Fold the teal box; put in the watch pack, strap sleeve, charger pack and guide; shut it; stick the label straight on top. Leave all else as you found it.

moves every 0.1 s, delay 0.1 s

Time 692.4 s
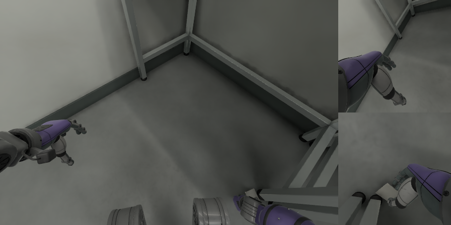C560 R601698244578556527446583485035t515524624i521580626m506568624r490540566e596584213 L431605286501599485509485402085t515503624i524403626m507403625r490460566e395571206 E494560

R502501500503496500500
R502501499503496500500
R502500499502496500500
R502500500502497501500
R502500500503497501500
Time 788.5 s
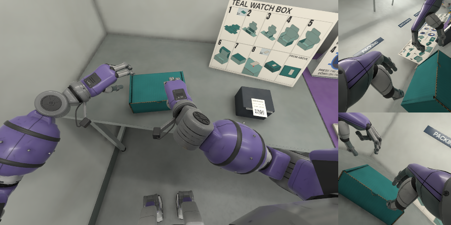C560 R507602328492586550485450585045t515517624i521577625m504578625r488577621e582594263 L464595343538567564435568467056t515489625i524418625m506418625r490460566e403585238 E494560

R537500493513507501500t499503500i500495500r500496500
R536501494512507501500t499499501m500496500r500497500
R536501494512507501500i500499500m500500501e527485479
R536501492512507501500t501514498i500493499m500497500
R532502489510506501500t500501500i500499500m500498500
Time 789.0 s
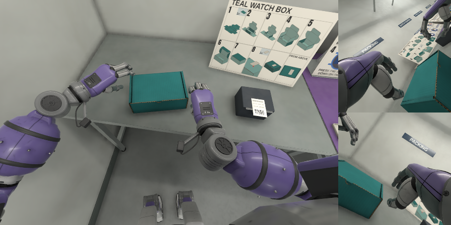C560 R526602325498573569497431573036t515522624i521572625m504574625r488572621e598588249 L464595343538567564435568467056t515489625i524418625m506418625r490460566e403585237 E494560

R530504485508504500500t500505499i500496499m500497499
R530506484507504499500t500493501i500503501m500499500
R529506484506504499500
R529506484506504499500e517481491
R529507484506504499500i500501500
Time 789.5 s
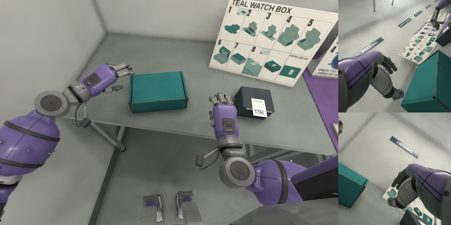C560 R543603317503562578502422562033t515523624i521571626m504572625r488572621e609578239 L464595343538567564435568467056t515489625i524418625m506418625r490460566e403585237 E494560

R530507485506504500500
R531507485506504500500
R530506486506504499500
R531506485505505499500
R531506484505505499500
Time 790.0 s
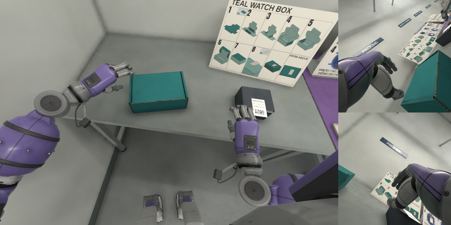C560 R559606309509553584505415553034t515522624i521571625m504572625r488572621e617568235 L464595343538567564435568467056t515489625i524418625m506418625r490460566e403585237 E494560

R531506483506504499500
R531505483506504499500
R531505485506504500500
R529508494506504499500
R528511502507503499500
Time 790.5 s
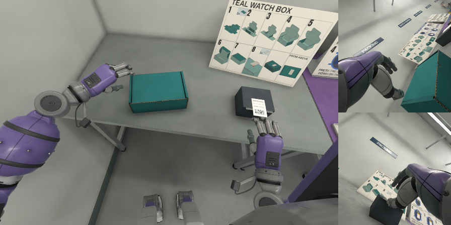C560 R577609300516543589507410542034t515522624i521571625m504572625r488572621e621561232 L464595343538567564435568467056t515489625i524418625m506418625r490460566e403585237 E494560

R529513506507502499500
R527512505506502499500
R516506502504502499500
R506502501
hold
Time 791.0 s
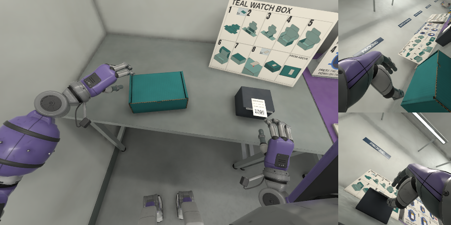C560 R588613302519534592506406533034t515522624i521571625m504572625r488572621e620562232 L464595343538567564435568467056t515489625i524418625m506418625r490460566e403585237 E494560

hold
hold
R500501501
R501502504
R502502505
R502501505
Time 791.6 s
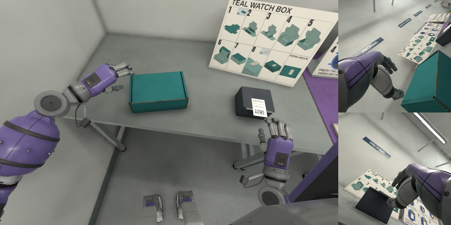C560 R588614304519534592507406533034t515522624i521571625m504572625r488572621e620563233 L464595343538567564435568467056t515489625i524418625m506418625r490460566e403585237 E494560

R501501506501500500500
R501501506
R501501505
R501501505
R501501506
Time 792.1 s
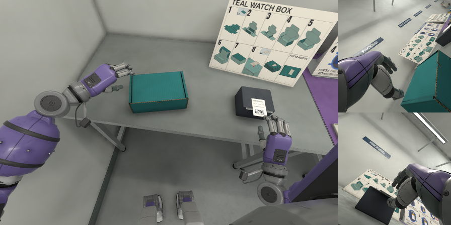C560 R589614306519533592506406532034t515522624i521571625m504572625r488572621e619564233 L464595343538567564435568467056t515489625i524418625m506418625r490460566e403585237 E494560

R502501506
R502501505
R501502505
R501502505501500500500
R501501506
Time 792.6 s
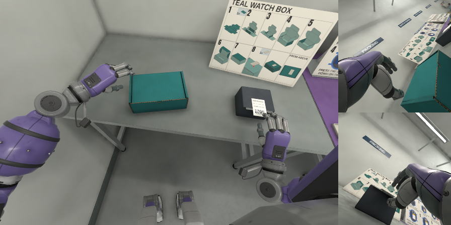C560 R590615310519533593507405532034t515522624i521571625m504572625r488572621e619565234 L464595343538567564435568467056t515489625i524418625m506418625r490460566e403585237 E494560

R501501506
R501501506e500500505
R501501506
R501501506
R501501505
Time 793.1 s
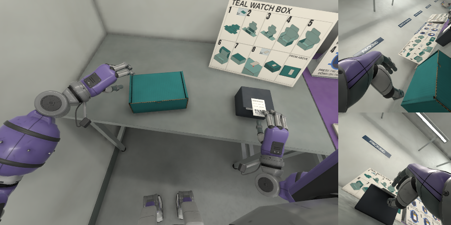C560 R590616313519532593506405532034t515522624i521571625m504572625r488572621e618565236 L464595343538567564435568467056t515489625i524418625m506418625r490460566e403585237 E494560

R501500505501500500500
R501500506
R501500506
R501501506
R501501504
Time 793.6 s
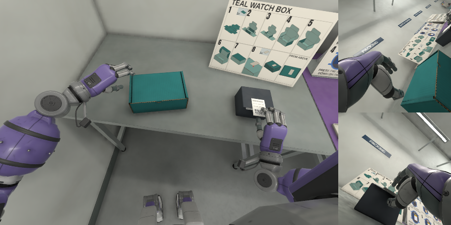C560 R591616316519531593506405531034t515522624i521571625m504572625r488572621e618566237 L464595343538567564435568467056t515489625i524418625m506418625r490460566e403585237 E494560

hold
hold
R500500501501500499500t500501500i500499500m500499500r500499500
R500500501502499499500t500505500i500495500m500495500r500495500
R501500502503499500500
R501500502503500500500i500495500m500495500r500495500
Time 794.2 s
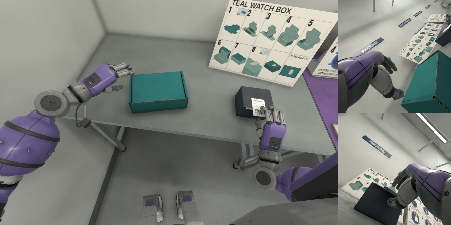C560 R591616317519530593505405530032t515523624i521570625m504570625r488571621e617567237 L464595343538567564435568467056t515489625i524418625m506418625r490460566e403585237 E494560

Rt500504500i500495500m500495500r500495500
Ri500495500m500495500r500495500
Rt499504500i500494500m500495500r500495500
Rt499504500i500494500m500495500r500495500
Rt500504500i500494500m500495500r500495500
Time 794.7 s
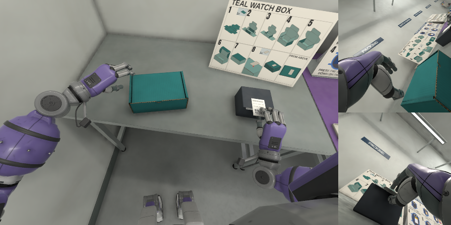C560 R591616317519527594505404527018t515529624i521562626m504562625r488563621e617568237 L464595343538567564435568467056t515489625i524418625m506418625r490460566e403585237 E494560

Rt500504500i500494500m500495500r500495500
Rt500504500i500494500m500495500r500495500
Rt500504500i500494500m500495500r500495500
Rt500504500m500495500r500495500
Rt500504500i500498499m500496500r500496500
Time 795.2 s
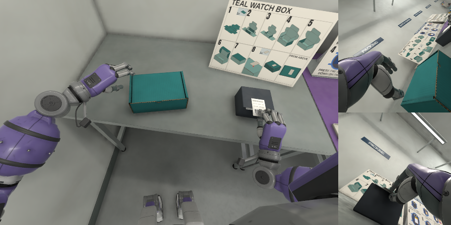C560 R591616317519527594505404527003t515536624i521553626m504554625r488554622e617568237 L464595343538567564435568467056t515489625i524418625m506418625r490460566e403585237 E494560

R500501500t500504500m500497500
Rt500504499i499494498m500498499r500496500
Rt501512495i499489496m500496497r500495500
Rt502519492i498484494m501493496
Rt503522491i498484493m501492496
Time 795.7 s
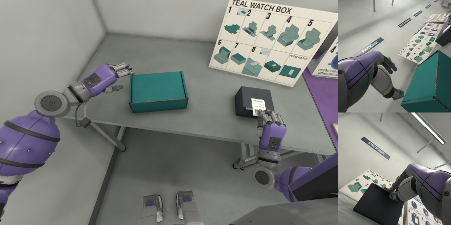C560 R591616317519527594505404527000t515538624i521552626m504553626r488549622e617568237 L464595343538567564435568467056t515489625i524418625m506418625r490460566e403585238 E494560

Rt503520491i499484493
Rt503519492i501483493
R501500499t503518492
R500499498
hold
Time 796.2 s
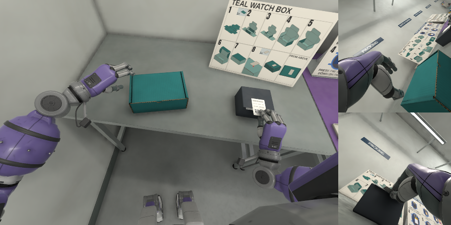C560 R592615317519527594505404527000t515541623i519551626m504552625r488547622e617568237 L464595343538567564435568467056t515489625i524418625m506418625r490460566e403585237 E494560

R499500497
R499500495
R498499494
R498499493
R498499493
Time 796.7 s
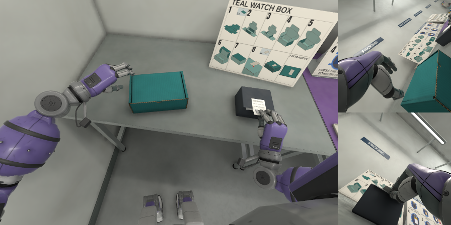C560 R591615316519527594505404527000t515542623i520551626m505551625r488547622e617567236 L464595343538567564435568467056t515489625i524418625m506418625r490460566e403585237 E494560

R500499496500500499500t501515493i500482492m500497498
R500499498
R500499498
R499499497m499500500
R499499497
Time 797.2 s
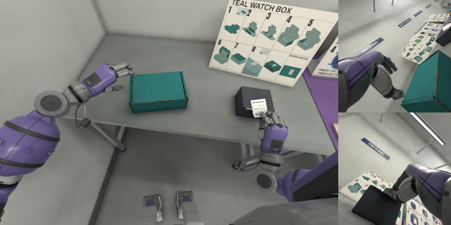C560 R591614314519527594505404527000t514542622i518551626m504547623r488547622e618567236 L464595343538567564435568467056t515489625i524418625m506418625r490460566e403585237 E494560

R499499497
R499499498
R499499497
R500499497t502515494i501482492m501501501
R500499497
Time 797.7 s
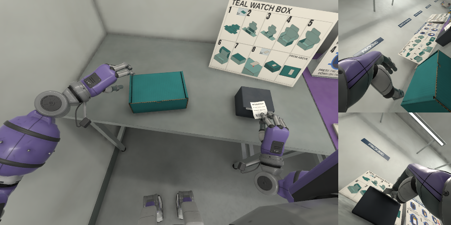C560 R590614313519527594505404527000t514543622i518551626m503548623r488547622e618566236 L464595343538567564435568467056t515489625i524418625m506418625r490460566e403585237 E494560

hold
Ri499483492m500499499
hold
hold
R499496499t503515494i497488495m500497499
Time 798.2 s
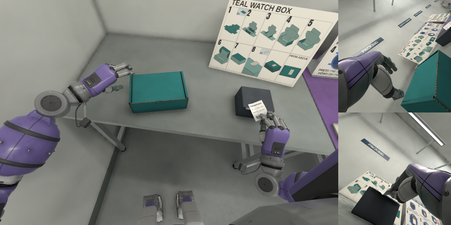C560 R590614312519527594505404527000t513543622i522548625m504549624r488547622e618566236 L464595343538567564435568467056t515489625i524418625m506418625r490460566e403585237 E494560

R498492499
R498490498t505514494m501495498
R498490498t507515495i500486494
R496491499499500500500
R493491500498499500500t508516494m500494497
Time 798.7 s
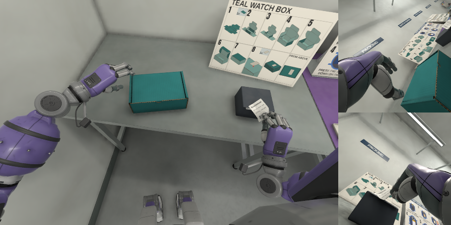C560 R589609311519528594505404527000t511543622i519547624m504550625r488547622e620563236 L464595343538567564435568467056t515489625i524418625m506418625r490460566e403585237 E494560

R492492500
R491492500499499501500t509517493m500493497
R491492501499499501500
R491491501498499500500
R490491501
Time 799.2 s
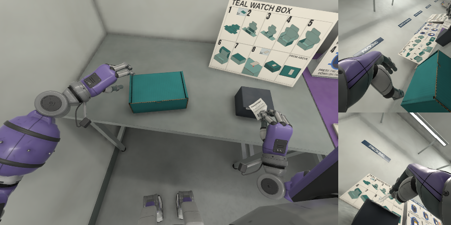C560 R585605312518531594505405530000t511543623i520547624m503550625r488547622e621560237 L464595343538567564435568467056t515489625i524418625m506418625r490460566e403585237 E494560

R490492501499499501500
R490492501499499501500
R491491501498499500500t510518492m501495497
R491492501498499500500
R492493501
